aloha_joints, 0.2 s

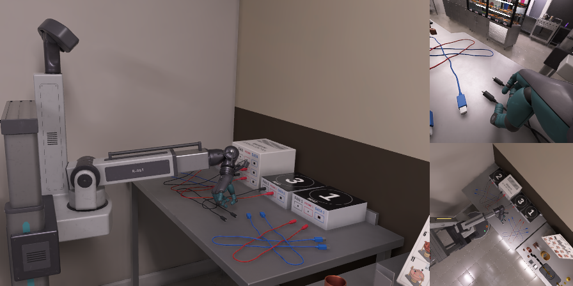R joints 11 96 117 -38 -111 145, 578 -236 27, 20 -35 -92, -91 -40 -5, 9, tips 17 28 104, 18 67 105, 6 36 87, -8 31 78, -18 32 70. Torso joints 452. Base. Camera -127 -1646 683, 40 89 -24, 92 -40 3
[0.186, 1.669, 0.117, -0.671, -1.939, 2.527, 0.10, 0.017, 0.028, 0.104, 0.018, 0.067, 0.105, 0.006, 0.036, 0.087, -0.008, 0.031, 0.078, -0.018, 0.032, 0.070, 0.452, 0.000, 0.000, 0.000]

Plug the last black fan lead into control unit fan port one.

[0.187, 1.667, 0.118, -0.671, -1.937, 2.527, 0.09, 0.017, 0.027, 0.104, 0.018, 0.067, 0.105, 0.006, 0.036, 0.086, -0.008, 0.031, 0.077, -0.018, 0.032, 0.070, 0.452, 0.000, 0.000, 0.000]
